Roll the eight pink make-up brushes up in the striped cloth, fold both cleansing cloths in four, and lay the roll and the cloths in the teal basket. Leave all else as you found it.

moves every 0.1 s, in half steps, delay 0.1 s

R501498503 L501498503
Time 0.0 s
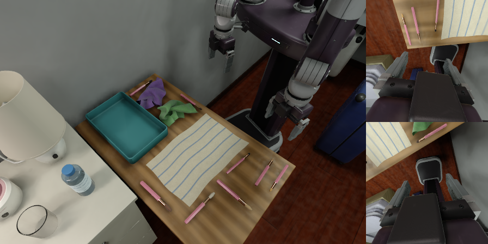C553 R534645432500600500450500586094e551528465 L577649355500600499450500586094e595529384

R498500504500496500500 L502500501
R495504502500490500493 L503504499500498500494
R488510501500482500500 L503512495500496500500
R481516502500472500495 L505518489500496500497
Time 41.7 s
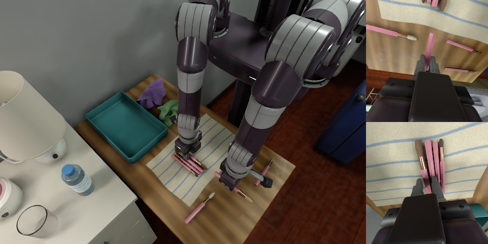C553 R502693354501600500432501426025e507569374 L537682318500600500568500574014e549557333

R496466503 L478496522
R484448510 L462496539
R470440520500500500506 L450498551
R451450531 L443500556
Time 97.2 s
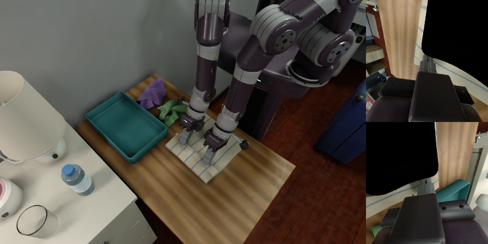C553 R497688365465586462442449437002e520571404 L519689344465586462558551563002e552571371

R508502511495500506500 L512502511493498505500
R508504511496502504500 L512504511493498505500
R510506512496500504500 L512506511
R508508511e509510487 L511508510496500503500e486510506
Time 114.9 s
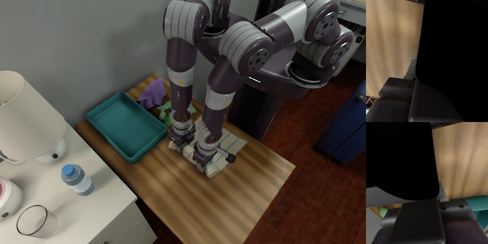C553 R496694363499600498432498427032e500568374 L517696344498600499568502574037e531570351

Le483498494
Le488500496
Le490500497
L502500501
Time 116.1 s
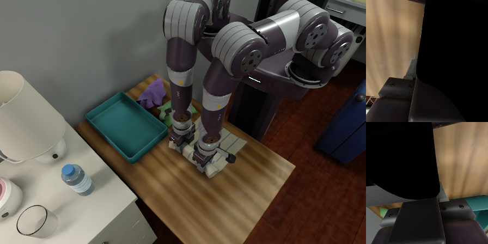C553 R496694363499600498432498427032e500568374 L517696344498600499568502573037e528569350

R498502499495500506500 L498498499493500505500
R499500502489498508500e504506506 L498494499488502510500e534502526
R497498501485498512500 L496494498485502512500
R499498493478500516500 L495494497480502517500
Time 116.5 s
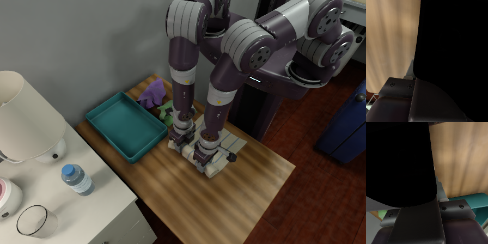C553 R494694363492599494433490427032e502568375 L516696343493599492568511573037e536571356

R502494492478500518500 L497492496479500519500
R498492495480500517500e511502496 L497490496482500518497e572520543
R499494497484498514500 L497492496484500514500e547514531
R497496496487500513500 L498494495485500512500e519506516
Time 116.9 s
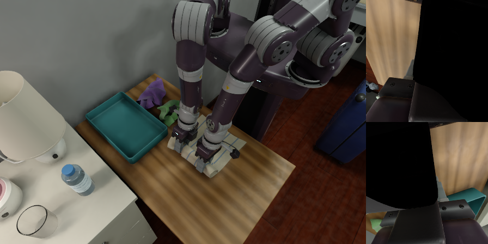C553 R494693361481596479435471430032e506569374 L516694342481596478565529570037e551575365

R496496496487500513500 L494494495484502514500e501500507
R494496495483500516500 L491492496482502518500e497500510
R494494495480500517500 L490492497481500520500e499506511
R496494496479498519500 L492492498481500520500e498508513
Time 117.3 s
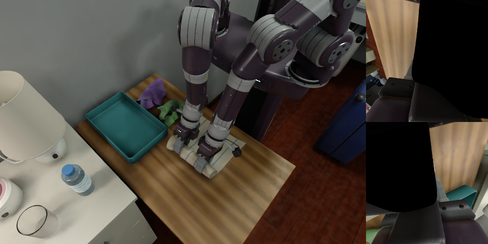C553 R493692360469589466439454435032e509571372 L514693340469588465560547565036e551575368

R496494496481498520500 L495492497481502520500e496512512
R496494496481500520500 L496492496479502519500e495516511
R496494496479500519500 L494492495479500519500
R496494496479500519497 L494492495479500519497
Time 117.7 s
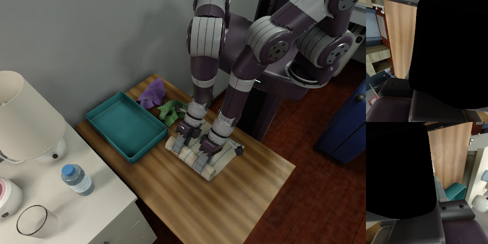C553 R492691359459579455446439442030e515578371 L513692339459579455554561558034e550578370

R494494495479500519500 L496492496479500519500
R495494497479500519497 L497494496480500517497
R496496503483500516500 L497494496481500515497
R499496502487500512497e512514542 L497496496487500513497e482524504
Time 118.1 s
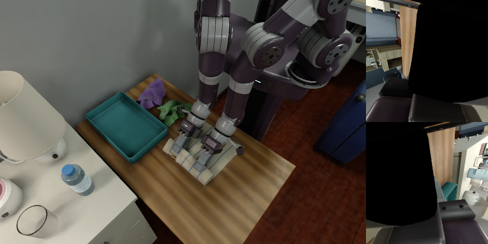C553 R490690357448565444456424453024e521583388 L512691338449565444544576547026e549584373

R499498502495500506500 L498498499492500507497
R501500503498500504497 L500498500496500503497
L500498500500500500497
hold
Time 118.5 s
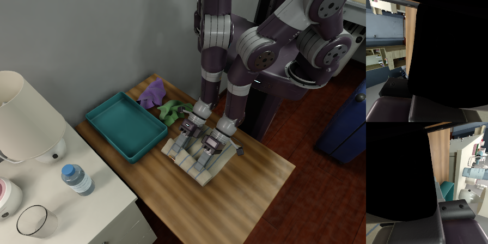C553 R490689357447563443457422454022e522585392 L512691338447563443543578546022e547586373

R501500503 L502498501500500500497
hold
hold
hold
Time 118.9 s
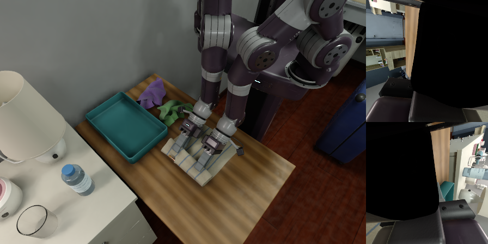C553 R490690357447563443457422454022e522585392 L512691338447563443543578546021e547585373

hold
hold
hold
hold
hold
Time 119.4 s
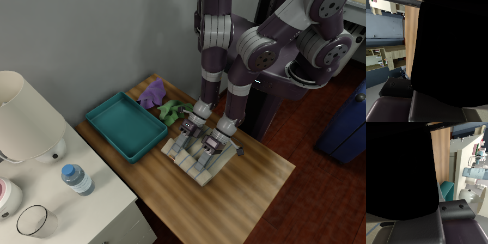C553 R490690357447563443457422454022e522585392 L512691338447563443543578546021e547585373

hold
R502498501
hold
hold
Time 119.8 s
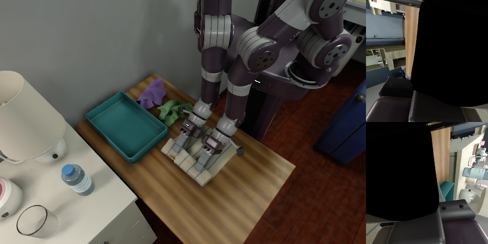C553 R490690357447563443457422454022e522585392 L512691338447563443543578546021e547585373

hold
hold
hold
hold
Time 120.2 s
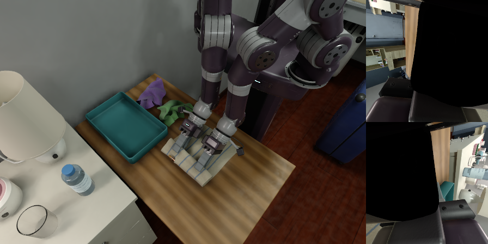C553 R490690357447563443457422454022e522585392 L512691338447563443543578546021e547585373

hold
hold
hold
hold
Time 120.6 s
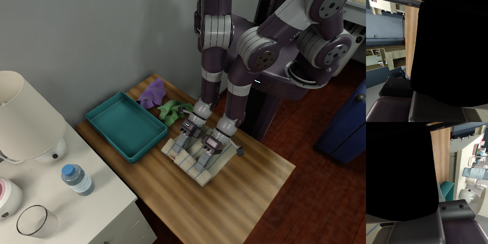C553 R490690357447563443457422454022e522585392 L512691338447563443543578546021e547585373

hold
hold
hold
hold
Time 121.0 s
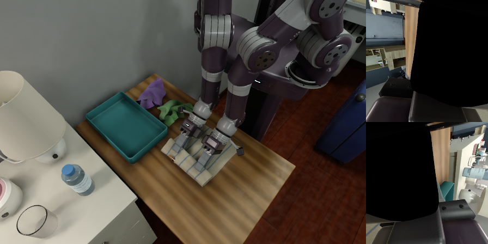C553 R490690357447563443457422454022e522585392 L512691338447563443543578546021e547585373

hold
hold
hold
hold
hold
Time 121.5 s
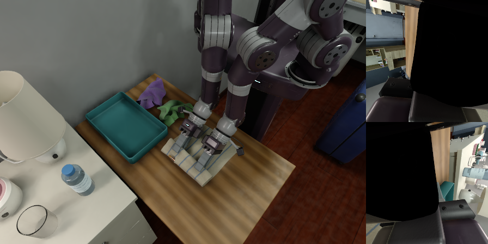C553 R490690357447563443457422454022e522585392 L512691338447563443543578546021e547585373

hold
hold
hold
hold
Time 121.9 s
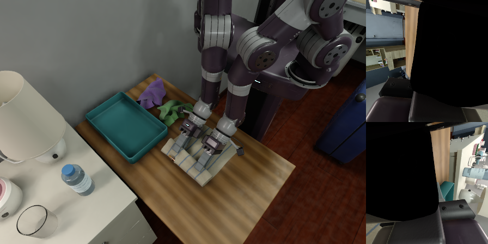C553 R490690357447563443457422454022e522585392 L512691338447563443543578546021e547585373

hold
L501498503500500500497
hold
hold
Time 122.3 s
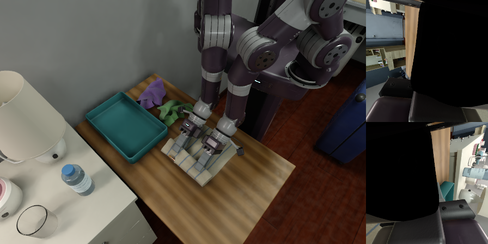C553 R490690357447563443457422454022e522585392 L512691338447563443543578546021e547585373

hold
hold
hold
hold
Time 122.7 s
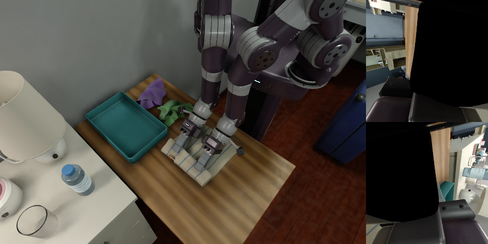C553 R490690357447563443457422454022e522585392 L512691338447563443543578546021e547585373

hold
hold
hold
hold
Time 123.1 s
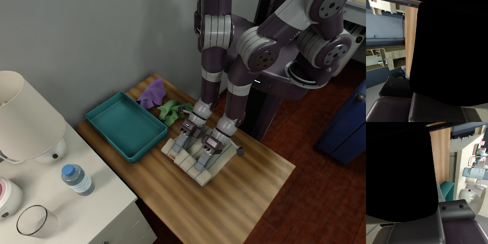C553 R490690357447563443457422454022e522585392 L512691338447563443543578545021e547585373

hold
hold
hold
hold
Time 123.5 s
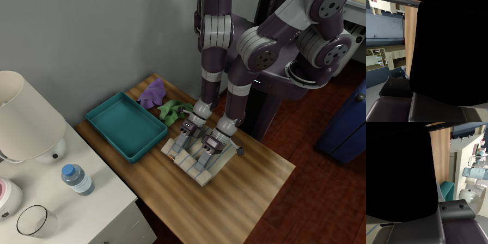C553 R490690357447563443457422454022e522585392 L512691338447563443543578545021e547585373

hold
hold
hold
hold
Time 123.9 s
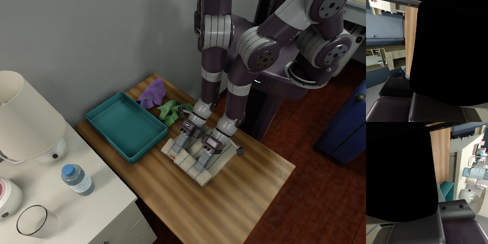C553 R490690357447563443457422454022e522585392 L512691338447563443543578545021e547585373

hold
hold
hold
hold
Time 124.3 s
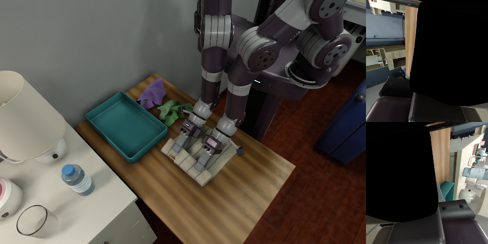C553 R490690357447563443457422454022e522585392 L512691338447563443543578546021e547585373

hold
hold
hold
hold
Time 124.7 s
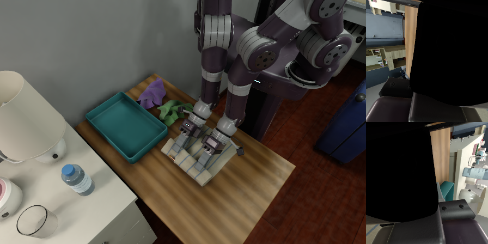C553 R490690357447563443457422454022e522585392 L512691338447563443543578546020e547585373

R501492503500500500513
R503482504500500500514e502486514
R514472516e512474529
R526462529500500500504
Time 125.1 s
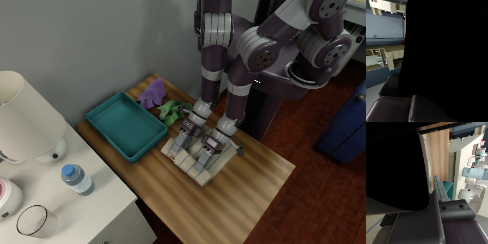C553 R491686358447563443457422454036e523581395 L512691338447563443543578546020e547585373

R517462529507500495500
R499466520515500488505
R479470510522500479500
R469474504525500477505
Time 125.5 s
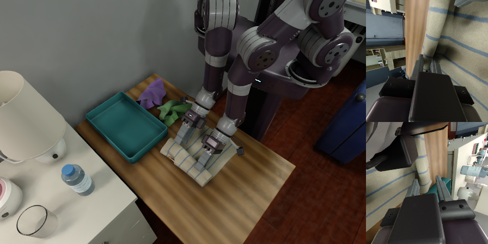C553 R493680363452570448453429448045e520569398 L512691338447563443543578546020e547585373

R463476502528502476500
R465480498528502476503
R466494487528500476500
R469510478528500476503
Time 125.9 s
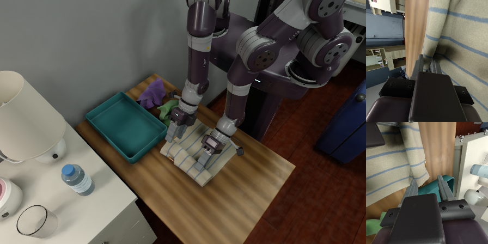C553 R485676362466586463441450437053e509558399 L512691338447563443543578546020e547585373

R473516473524500479500
R475516474521500481500
R480514481516500486500
R490508488506500492500e479506476
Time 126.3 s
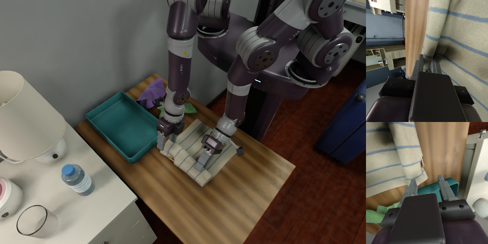C553 R479679357480596479435471429056e499559387 L512691338447563443543578546020e547585373

R498498495501500498500
hold
hold
hold
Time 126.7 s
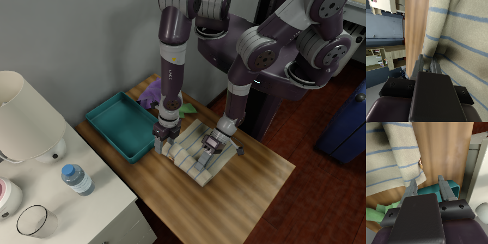C553 R479680356482597481435474429056e498559387 L512691338447563443543578546020e547585373

hold
hold
hold
hold
